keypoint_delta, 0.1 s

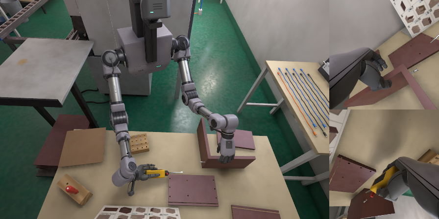R -14 972 281, 97 19 14, -23 90 37, 35, tips 16 22 124, 23 72 126, 5 73 125, -13 68 122, -32 66 109. L 342 901 368, 0 100 0, -1 0 100, 36, tips 15 -21 125, 23 -72 125, 5 -73 125, -13 -73 121, -34 -73 109. Base. Camera 1855, 3 79 61, 100 -3 0

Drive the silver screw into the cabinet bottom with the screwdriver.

R522525536497494489512464486t508556468i497464485m500480493r500493498l500500500 L500500500t500500500i500500500m500500500r500500500l500500500 B500500500
